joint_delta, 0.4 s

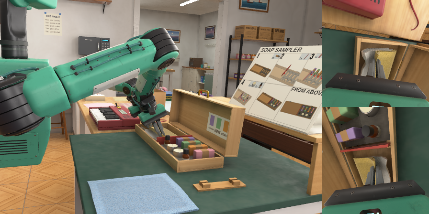R joints 113 -7 -118 87 -92 62 7, 595 148 51, 44 0 -90, -90 1 -44, 4. L joints 95 64 -98 117 68 -70 -33, 595 316 49, 44 -1 -90, 90 -1 44, 4. Torso joints 454. Base. Camera 153 -957 379, 36 92 -17, 93 -36 5

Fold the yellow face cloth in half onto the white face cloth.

R501497497519491500524499 L493510498520488500512498 B500500500
